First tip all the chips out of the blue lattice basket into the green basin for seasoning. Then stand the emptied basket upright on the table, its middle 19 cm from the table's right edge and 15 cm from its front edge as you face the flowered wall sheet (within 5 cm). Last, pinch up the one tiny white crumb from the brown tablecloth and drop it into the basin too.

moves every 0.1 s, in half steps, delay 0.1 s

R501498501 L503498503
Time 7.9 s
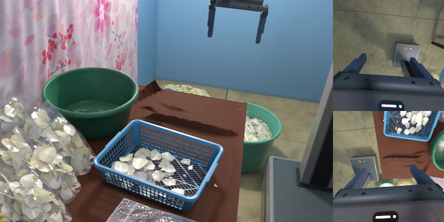C533 R549595481500600500402500522110e539491557 L760584437500600500402500522110e799465488

R503498503
R506498500497504497500
R511498497494510491500
R520500492492518486500
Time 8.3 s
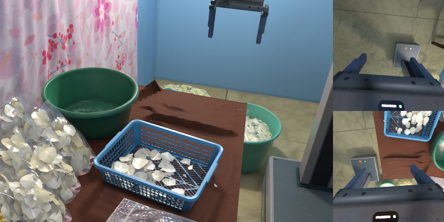C533 R549595481501600499403501523110e539491557 L760584437500600500402500522110e799465488

R527500485490526479500
R534500478486532472500
R540496472483540463500
R544490462480550457500
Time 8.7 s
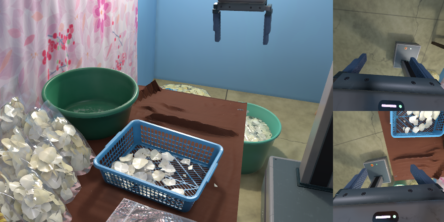C533 R554596477514599491409516538110e537493559 L760584437500600500402500522110e799465488

R544484454479558450500
R541476445479566445500
R536466439479572436500
R526456432481578429500
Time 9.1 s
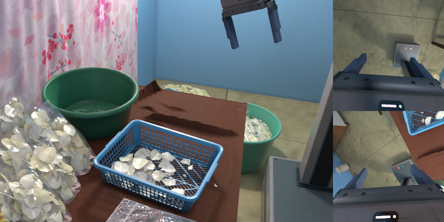C533 R562593468536588470438547563110e534501564 L760584437500600500402500522110e799465488

R512448427482584422500
R492442424486588415500
R471440425489592407500
R448440430491594400500
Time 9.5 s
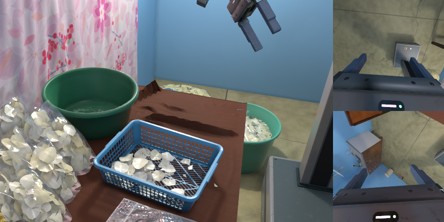C533 R563584455549562439505568573110e530514571 L760584437500600500402500522110e799465488

R425448439495596392500
R406460450499596385500
R388482464503594378500
R381506480505592371500
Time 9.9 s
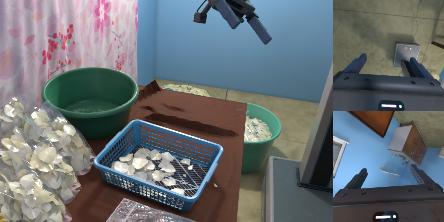C533 R548576443534530411581538544110e528530578 L760584437500600500402500522110e799465488

R381534494509590367500
R388562506511586363500
R405588518513580360500
R428616526516576357500
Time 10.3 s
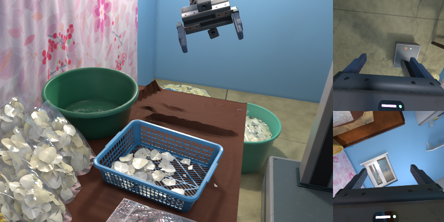C533 R527584442501521402591459492110e530550584 L760584437500600500402500522110e799465488

R452642534522574354500
R474662539529570367500
R486662542537562398500
R486644542546548438500
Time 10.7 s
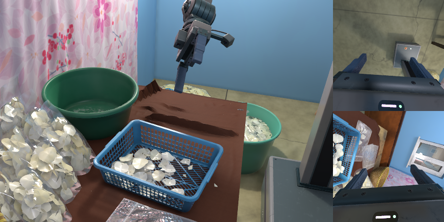C533 R518610447484542411517412455110e535571586 L760584437500600500402500522110e799465488

R481622544550536471500
R479604547552530488500
R483592551551526495500
R490582552550524493500
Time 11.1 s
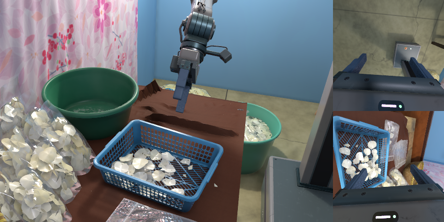C533 R515632455476570433487429431110e542588582 L760584437500600500402500522110e799465488

R495572552547522493500
R504562550542522492500
R510554547540520492500
R515544544537518492500
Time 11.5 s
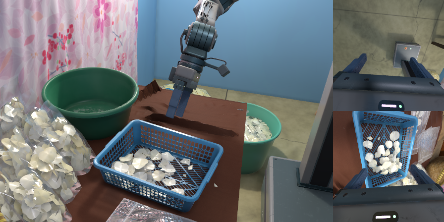C533 R514646464473587458473452417110e548598576 L760584437500600500402500522110e799465488

R517536540534514492500
R518528535530512493500
R520522531527510493500
R518516527523510494500
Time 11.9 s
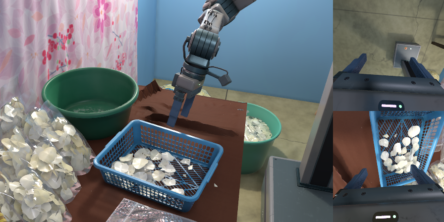C533 R517652470475594479464471412110e552605570 L760584437500600500402500522110e799465488

R517512520518508496500
R513508516513506496500
R510502510509504497500
hold
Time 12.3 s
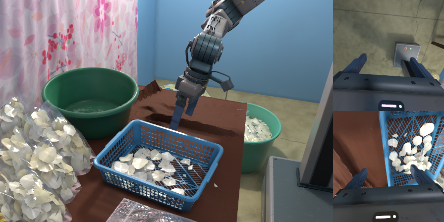C533 R519655473477597491459482411110e555609566 L760584437500600500402500522110e799465488

R503498503
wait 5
R501496504
R501494504
hold
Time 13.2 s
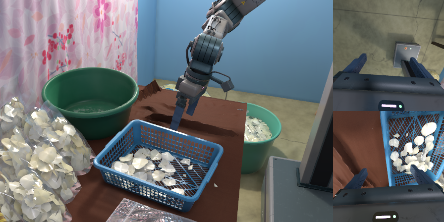C533 R520655474477597492458483411110e556609566 L760584437500600500402500522110e799465488

hold
hold
R497514500500500500460
R493532499500500500460
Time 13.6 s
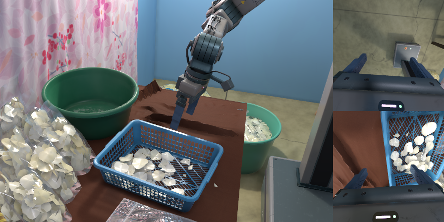C533 R520655474477597492458483411110e555609566 L760584437500600500402500522110e799465488

R490548499500500500460
R489552497
R489552497500500500460
R489548497499500501460
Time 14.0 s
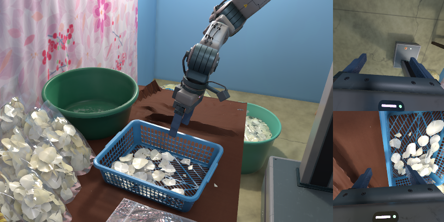C533 R518664473477597492458483411075e558612564 L760584437500600500402500522110e799465488

R492542497499500501473
R493532499
R497518500
hold
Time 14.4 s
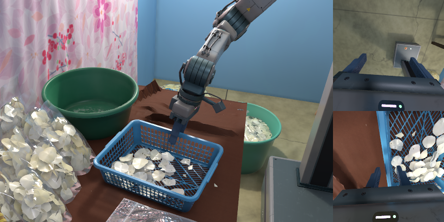C533 R516671473477597492458483411040e561614562 L760584437500600500402500522110e799465488

hold
R501498501500500500460
hold
hold
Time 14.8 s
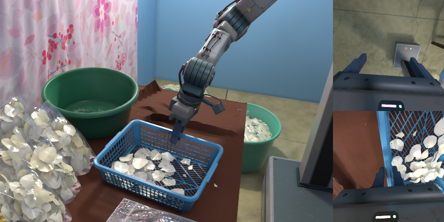C533 R516672473477597492458483411012e562615562 L760584437500600500402500522110e799465488

hold
hold
hold
R500480503
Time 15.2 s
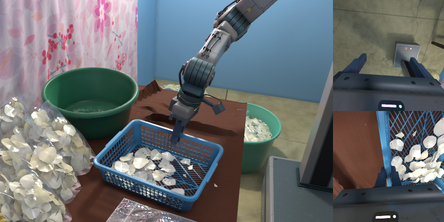C533 R516672473477597492458483411012e562615562 L760584437500600500402500522110e799465488

R500460503
R500436500
R501424501
R501412501
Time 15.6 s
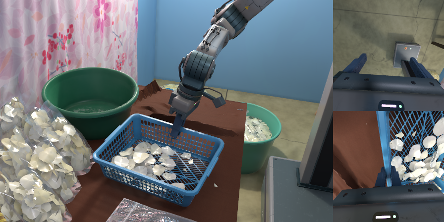C533 R516665473477597492458483411012e559613562 L760584437500600500402500522110e799465488

R501404501
R501404501
R501416501
R501444501
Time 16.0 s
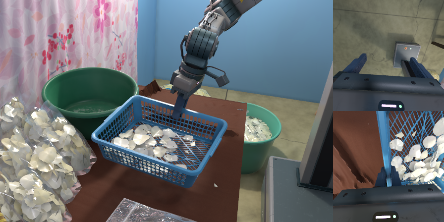C533 R516649473477597492458483411012e553607564 L760584437500600500402500522110e799465488

hold
hold
hold
R507484501494508500500
R513470501489516500500
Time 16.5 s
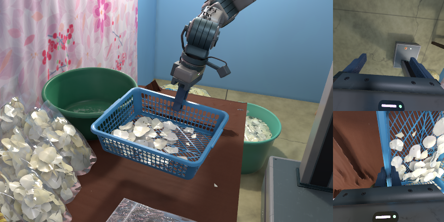C533 R516644473477597492458483411012e551604564 L760584437500600500402500522110e799465488

R514454503482526501500
R514444506479530501500
R508436509476536501500
R501434510475538500500
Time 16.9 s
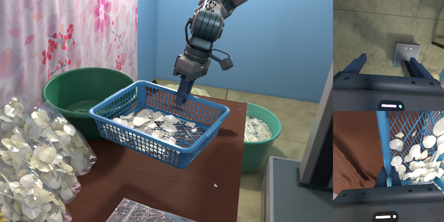C533 R518638473475596487447475419012e548599568 L760584437500600500402500522110e799465488

R491436508476538498500
R484442507477538497500
R475450503477540497500
R467458498476540496500
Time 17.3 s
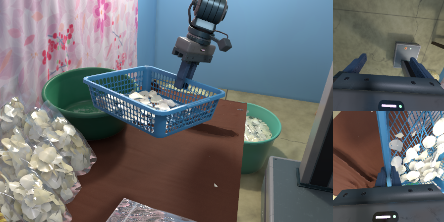C533 R516627474472594480429466438012e541588575 L760584437500600500402500522110e799465488

R459466496475538494500
R452468491473536493500
R443472488473536493500
R436474487473536493500
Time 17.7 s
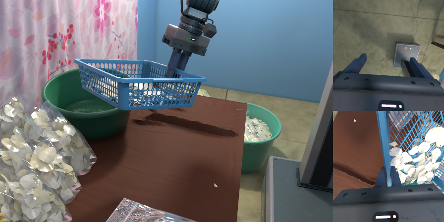C533 R509621473470591473416461463012e536577578 L760584437500600500402500522110e799465488

R429472485472536494500
R424470485470536496500
R418470485467534498500
R415470488467534498500
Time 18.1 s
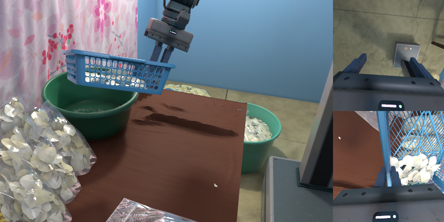C533 R497617470467588465408462490012e534572578 L760584437500600500402500522110e799465488

R414468490467532501500
R415468491466532503500
R418470494466532505500
R422472498467534507500
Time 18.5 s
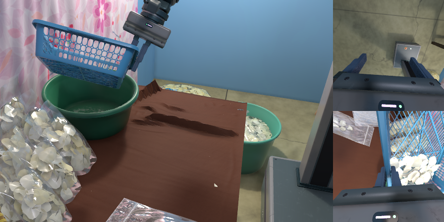C533 R481613468460580455408463517012e533570578 L760584437500600500402500522110e799465488

R429474502469534508500
R435478508469534511500
R442482512469532514500
R450484518470530515500
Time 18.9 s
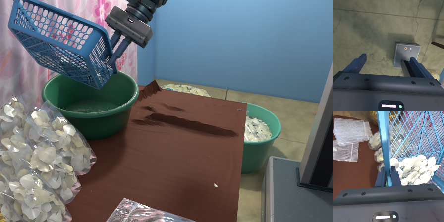C533 R467609467447568450416466543012e533570578 L760584437500600500402500522110e799465488

R460488522469528517500
R469492525469528520500
R477498528470526521500
R486500528472522522500
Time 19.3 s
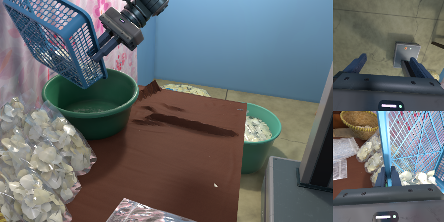C533 R458608471431553450429469563012e533569581 L760584437500600500402500522110e799465488

R496504527472518522500
R503506525472514525500
R508508526473512527500
R514508526473510527500
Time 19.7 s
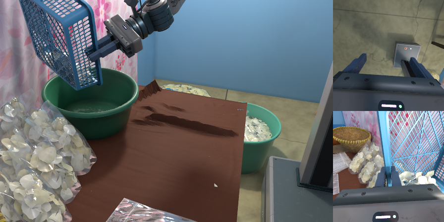C533 R456609475419534451442472577012e535573584 L760584437500600500402500522110e799465488

R520508526473506527500
R523506523474504528500
R524504524474502528500
R527502524474502528500
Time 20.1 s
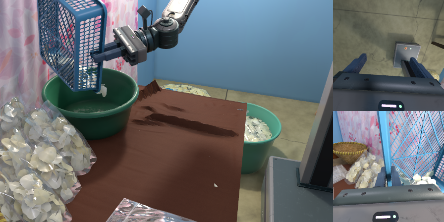C533 R459611479413512451450477583012e539580587 L760584437500600500402500522110e799465488

R530498524473502527500
R532496524473500527500
R532490524473498527500
R532486524474498525500
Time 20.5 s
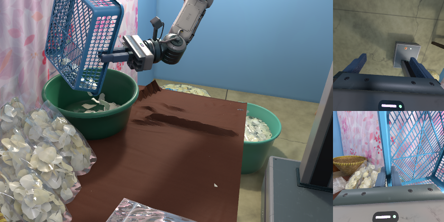C533 R463612483413490452454483587012e545590589 L760584437500600500402500522110e799465488

R530482521476498524500
R525482517479498518500
R517486511487498513500
hold
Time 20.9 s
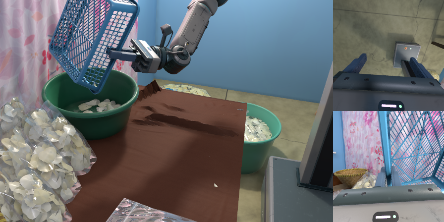C533 R468610487416470454455490589012e549595590 L760584437500600500402500522110e799465488

hold
hold
hold
hold
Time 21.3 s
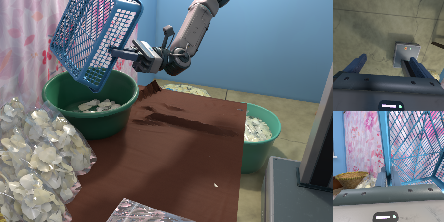C533 R469610487417467455455491589012e549596590 L760584437500600500402500522110e799465488

hold
R518498499507502496500
R537500495516504490500
R557504489527504485500
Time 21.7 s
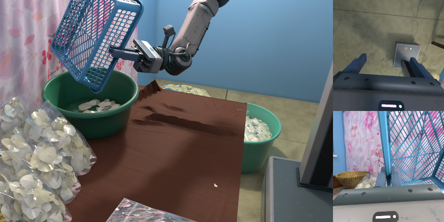C533 R471610487416470455455490589012e549596590 L760584437500600500402500522110e799465488

R568506486533502482500
R575508485535500479500
R578512488538500476500
R578514491538500476500
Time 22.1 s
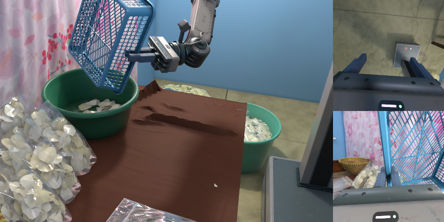C533 R482612484413490452455478587012e547590595 L760584437500600500402500522110e799465488

R578518493540500475500
R578520496540498475500
R575520499540498475500
R575520502538496476500
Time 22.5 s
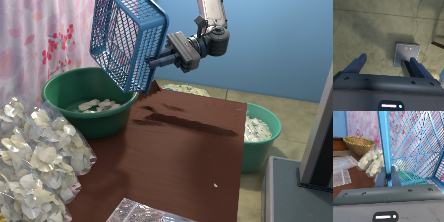C533 R496616483413516453450466580012e543583596 L760584437500600500402500522110e799465488

R574522506538496476500
R573522509538496476500
R572524513538496473500
R572522516538494473500
